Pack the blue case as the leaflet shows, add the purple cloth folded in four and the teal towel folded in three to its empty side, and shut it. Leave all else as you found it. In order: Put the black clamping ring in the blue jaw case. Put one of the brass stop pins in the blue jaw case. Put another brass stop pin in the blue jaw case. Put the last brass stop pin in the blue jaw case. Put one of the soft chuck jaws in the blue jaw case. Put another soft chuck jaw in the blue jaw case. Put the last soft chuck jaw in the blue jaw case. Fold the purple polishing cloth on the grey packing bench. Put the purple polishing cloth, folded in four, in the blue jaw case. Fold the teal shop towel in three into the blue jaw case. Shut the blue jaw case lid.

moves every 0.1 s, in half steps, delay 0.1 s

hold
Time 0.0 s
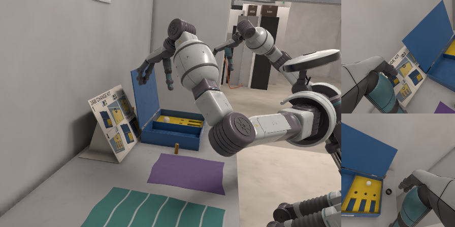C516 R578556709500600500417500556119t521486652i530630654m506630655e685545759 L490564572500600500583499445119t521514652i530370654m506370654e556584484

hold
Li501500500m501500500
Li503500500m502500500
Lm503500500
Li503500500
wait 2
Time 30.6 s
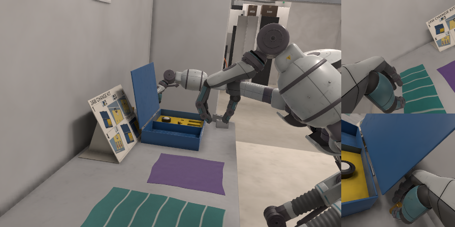C516 R482642747494600496418493443010t521540653i534570655m509572655e614591751 L539564463501600500600499501029t522467654i534418655m509418655e643584427

Rt500507498i499498499m500496498
Rt501514497i499498499m500493498
R500498500t501515496i499498498
R500482500i499496498e500488500
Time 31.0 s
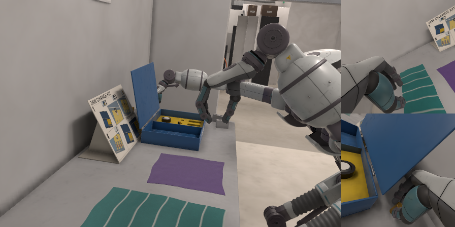C516 R482642747494600496418493443008t521541653i534567655m509571655e614591751 L539564464501600500600499501029t522467654i534418655m509418655e643584427

R500460503t501511497m499492497e497476500
R504434518t501512497m499491496
R510418533t500511497m499492496
R522406541500498500500t500513496i499495498m499492496
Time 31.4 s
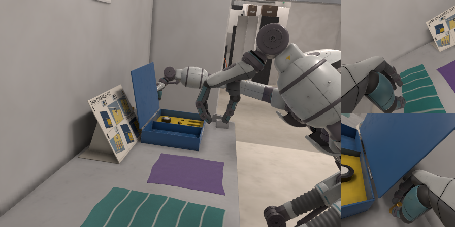C516 R482635748494600496418493443007t522542653i534568654m509571655e614588751 L539564464501600500600499501029t522467654i534418655m509418655e642584427

R538410539500496500500t500515495i498494498m499491496
R563424522500490500500t500516495
R583440499500482500500e562484533
R595460471502478499500e572488537
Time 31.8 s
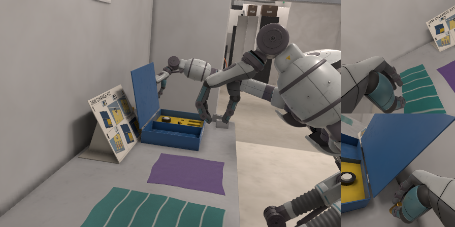C516 R489618755494600496420492441006t522543653i533568654m509571655e618583754 L539564464501600500600499501029t522467654i534418655m509418655e642584427

R593476453499476498500m500490496
R581500431499476498500
R564520417499478498500
R551536406499478498500
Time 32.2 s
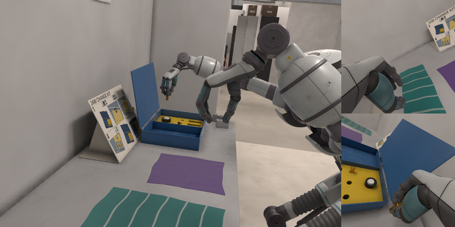C516 R507612747494600496430493429007t522543653i533568654m509571655e633583761 L539564464500600500600500501029t522467654i534418655m509418655e642584427

R546540403498478497500
R543540403498480497500e525504509
R543540403499480498500
R543538403497480500500
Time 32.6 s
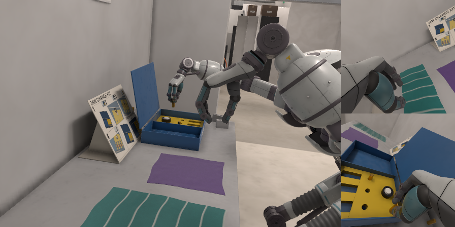C516 R517619728496600495441494420007t522543653i533568654m509571655e640585763 L539564464501600500600499501029t522467654i534418655m509418655e642584427

R543540403497480500500
R542540408499480498500
R537536418499482498500
R524532443499488498500
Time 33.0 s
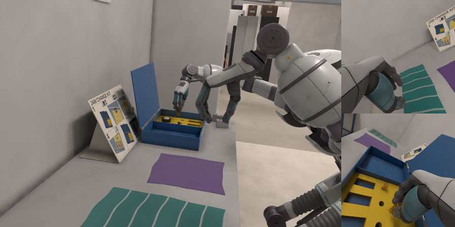C516 R525627710496600495452494412007t522543653i533568654m509571655e643587764 L539564464501600500600499501029t522467654i534418655m509418655e642584427

R512528470497494500500
R503520490
hold
R500500500t499515495i499494498m499490495
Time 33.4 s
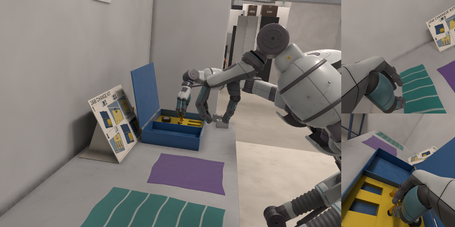C516 R529632702497600494457493410007t522543653i533568654m509571655e644588764 L539564463501600500600499501029t522467654i534418655m509418655e642584427

hold
hold
R502506499503500500500
R502512499504500502500
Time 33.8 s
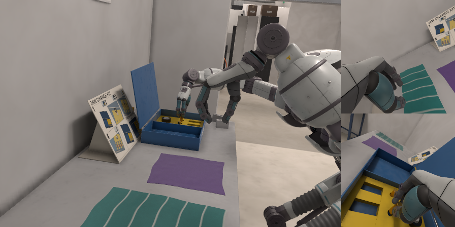C516 R529632702497600494457493410006t522542653i534567654m509571655e644588764 L539564463501600500600499501029t522467654i534418655m509418655e642584427

R500520497504500502500
R498522501
R498528501
R500528500
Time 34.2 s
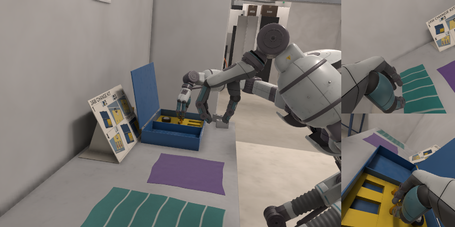C516 R529636701496600496457495410006t522542653i534567654m509571655e644589764 L539564463501600500600499501029t522467654i534418655m509418655e642584427

R500518500
R500506500
hold
hold
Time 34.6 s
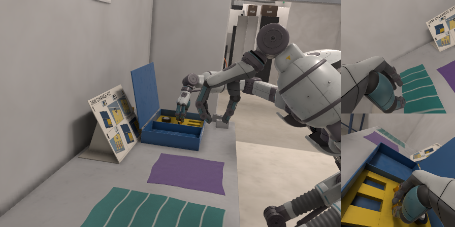C516 R529640702496600496457495410006t522542653i534567654m509571655e644590764 L539564464501600500600499501029t522467654i534418655m509418655e642584427

Rt499508498i499497499m500495498 L492498519
R500498500t499500500i500499500m500499500 L481496540
Rt500499500i500501500m500501500e500492500 L468494566500502500500
R498496501 L460494585500504503500
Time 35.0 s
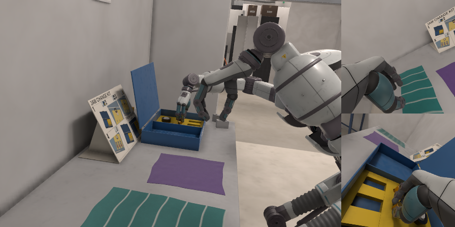C516 R529640701496600496457495410008t522541654i534568655m509572656e644590764 L537564468500600500600500501029t522467654i534418655m509418655e639584428

R500478500t500500499i500501500m500501500 L454492597
R502460503500502500500i500501500m500501500 L453492603501504502500
R501452514501512502500t500496499i500506499m500505499 L451490602e415488541
R502460529500526500500t500492500i500512500m500509499 L452490604500504503500
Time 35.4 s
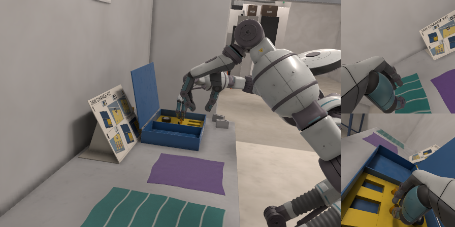C516 R529634702496600496456495410011t522540653i534569654m509573656e644588764 L527562488499600501600501498029t522467654i534418655m509418655e624583434

R504470540500536500500t500490500i500513500m500510499 L452490604
R505478545498540501500t500494501 L453490605500504503500
R503482546498540501500t500499500 L452490604
R503482546498540501500i500502500 L451492602501504502500e428482557
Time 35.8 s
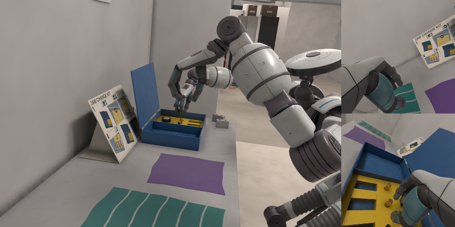C516 R529629710495600497435494424032t522531653i534582654m509583654e651587766 L517560509498600500600502496029t522467654i534418655m509418655e607581444

R503482546500540500500t500501500 L451492602
R504482548500542500500 L451490602500502503500
R504482548500542500500 L450490605500504503500
R503484546500540500500 L450492605500504503500
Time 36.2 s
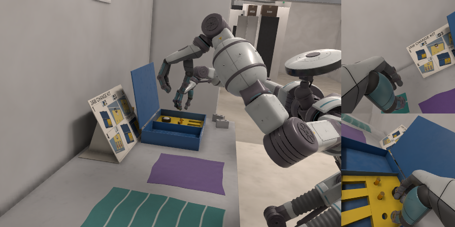C516 R530625719494600498416494446032t522532653i534584654m509584654e659587767 L507558530498600500600502494029t522467654i534418655m509418655e592577457

R503482546500540500500 L452492604501504504500e442482571
R505482545501540502500 L452492604e447474572
R505482545501540502500 L453490603500502503500
R505482545500540500500 L452490601500504503500
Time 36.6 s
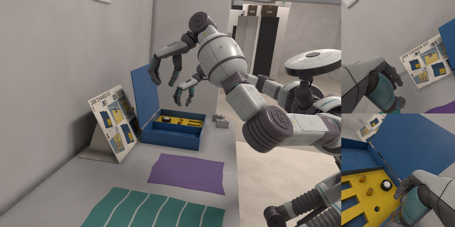C516 R531621729493600500404494471032t522532653i534584654m509584654e665587768 L497557551497600500600503492029t522467654i534418655m509418655e580573472

R503482546500542500500 L452490604
R502482544500542500500 L449492604501502504500
R502482544501540502500 L452490604501502504500e461478584
R503482546501540502500 L451492602501504504500e469474583
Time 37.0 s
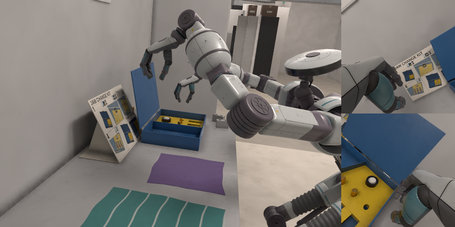C516 R531618738494600501400494500032t522532653i534584654m509584654e668586768 L487555572495600500599505490029t522467654i534418655m509418655e570569490

R503482546500540500500 L452490604
R503484546500540500500 L451492602500504503500
R503484546500540500500 L450492605
R503484546502542499500 L449492604501504504500
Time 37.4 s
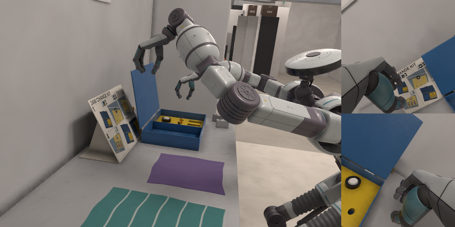C516 R532614747493600503404493528032t522532653i534584654m509584654e669586768 L477553593495600500599505487029t522467654i534418655m509418655e563563509

R503482546502542499500 L452490604
R502482544500540500500 L452490601501502504500e492468606
R502480544500540500500 L451490602501502504500e498466611
R502482544502540499500 L451490602501504504500e503466617
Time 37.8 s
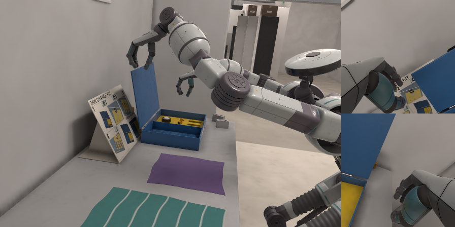C516 R532610757494600504416493554032t522532653i534584654m509584654e667586768 L467551614494600501599506485029t522467654i534418655m509418655e560558531

R502482544502542499500 L453492598501504504500e512464615
R502484544502542499500 L457494587e521456608
R503484546502540499500 L468494566501502504500e523454584
R502480544502540499500 L479492544e520462558
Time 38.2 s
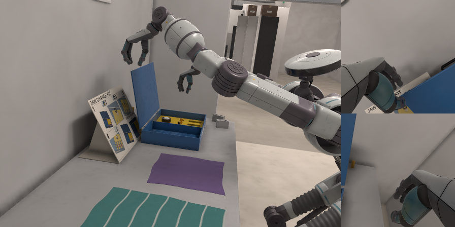C516 R533607766496600505436493576032t522532653i534584654m509584654e662585768 L459550633493600501598507483029t522467654i534418655m509418655e563550555

R503480543500540500500 L489494519
R501482540500540500500e468488495 L494498502e502494503
R500486536502532499500 Le498502494
R499488524502524499500
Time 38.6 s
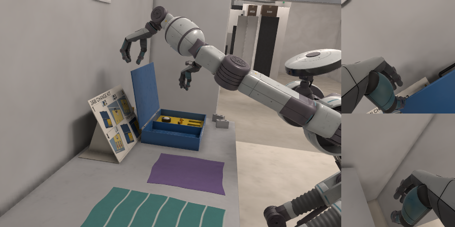C516 R534603775497600506459493591032t522532653i534584654m509584654e656584767 L457549637492600501598508483029t522467654i534418655m509418655e566545563

R501496514
R501498507502504499500
R501500502
hold
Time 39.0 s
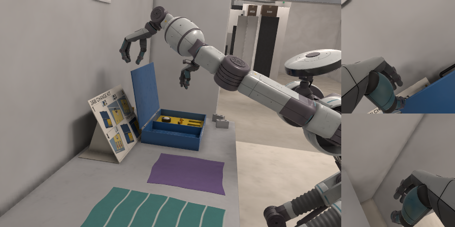C516 R534602778498600507466493594032t522532653i534584654m509584654e653583766 L456549637492600501598509483029t522467654i534418655m509418655e565545563

R499502498500500500500
L500510500
L504528502e493504472
L507546499e485520458
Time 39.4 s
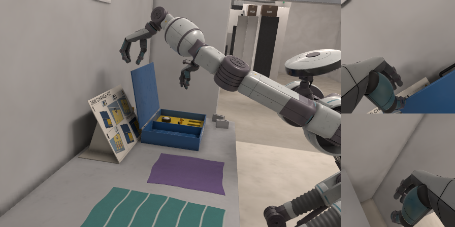C516 R534602778498600507466493594032t522532653i534584654m509584654e653583766 L457550637491600501598509483029t522467654i534418655m509418655e565545562

L508556497
L512556496501500502500
L522548496
L542530492502500506500
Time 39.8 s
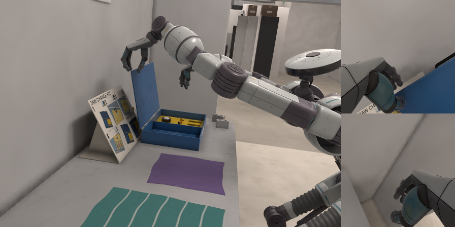C516 R533602778498600507466493594032t522532653i534584654m509584654e653583766 L459561637490600501598510483029t522467654i534418655m509418655e562551553

R502498499 L560508489503500510500
L574494485506502513500e500512403
L585492482511502514500e504514398
L595500479518502514500e506526388
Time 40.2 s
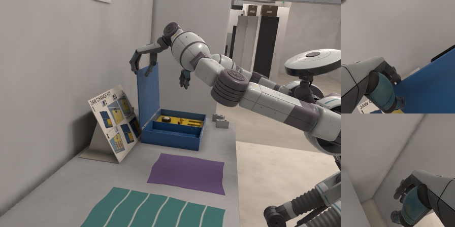C516 R534602778498600506466493594032t522532653i534584654m509584654e653583766 L471562634482598504597519483029t522467654i534417655m509417655e560555537

L603508475525504516500i500501499e509542381
L609516473528508516500e515548379
L611524474528510516500
R492502496 L610536475526512517500i500499500
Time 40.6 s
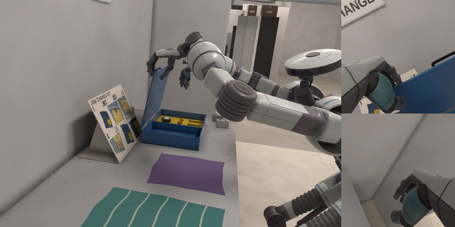C516 R534602778498600506466493594032t522532653i534584654m509584654e653583766 L491564630469593521593534484028t522467654i534419654m509417655e562562513

R473508491 L605544478525516519500e525576402
R446518484 L597556477523518520500e530582405
R421526473 L591566480522520521500t500498499e533590413
R403532467 L585574479519522521500e537604418
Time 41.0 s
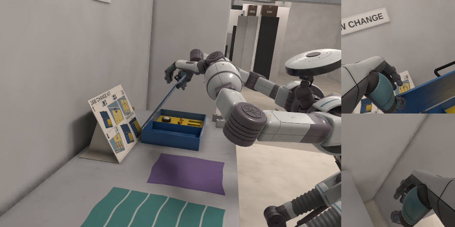C516 R527604776498600506466493594032t522532653i534584654m509584654e648583765 L512573627459582540584551482030t522468654i534418654m509417655e567577493

R396534465 L580580483519524521500t499497499e543608423
R394532466 L573584483517526522500t499496499e553612425
R395532463 L570590486514526524500e560616430
R395534463 L561596487513528526500e566618438
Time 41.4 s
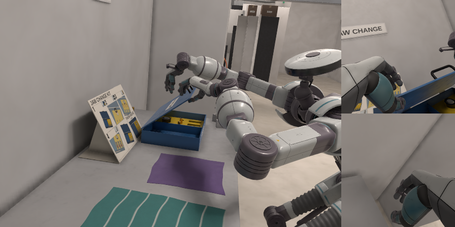C516 R506611769498600506466494594032t522532653i534584654m509584654e630582759 L528588624455569556571566476030t521468653i534418654m509417655e575598477

R395534463 L553598489509528528500t500495500e571614444
R393532464 L542594492504526525500e568596454
R393532464 L532584495499524518500e557568466
R393534464 L522576498496522514500t501495499e543542471
